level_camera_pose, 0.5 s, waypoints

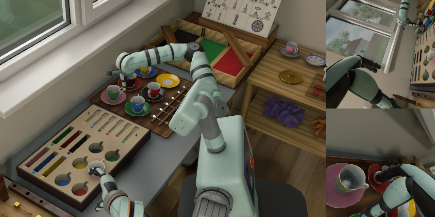R -99 1149 1542, 2 100 -1, -7 1 100, 78, tips 12 -6 105, 20 85 105, 5 85 105. L -123 930 742, -54 77 34, 18 50 -84, 81, tips 13 10 103, 18 -89 104, 3 -90 105. Camera 1259, 4 64 77, 100 -7 0
R475787636502600499493501600078t500500500i500500500m500500500 L469732435446577534518550416081t500500500i500500500m500500500

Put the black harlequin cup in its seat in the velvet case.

R480789667500600500505500600078 L469732436446577534518550416081
